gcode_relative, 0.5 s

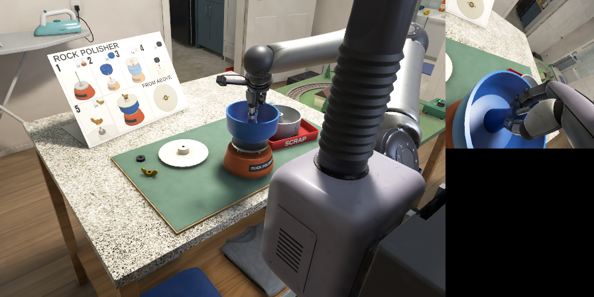R 456 -228 1057, 0 0 -100, 67 -75 0, 15, tips 12 24 104, 20 52 105, 5 52 105, -8 36 46. Base. Camera -136 346 1471, 66 -53 -54, -61 -79 3

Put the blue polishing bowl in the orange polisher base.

G91 G1 X0.2 Y0.4 Z-14.3 A0.0 B0.0 C0.0 S0.5
